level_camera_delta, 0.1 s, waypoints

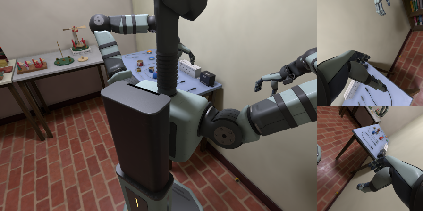R 464 430 665, 0 100 0, -49 0 87, 58, tips 13 4 105, 17 75 105, 3 74 105, -11 75 102. L 122 367 872, 1 100 0, -98 0 -18, 81, tips 13 10 103, 18 -89 104, 3 -89 105, -11 -90 102. Base. Camera 1416, -2 59 81, 100 3 0

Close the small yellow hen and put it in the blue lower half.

R502501500500501500501t500501500i500500500m500499500r500499500 L502500500500500501500 B522395527
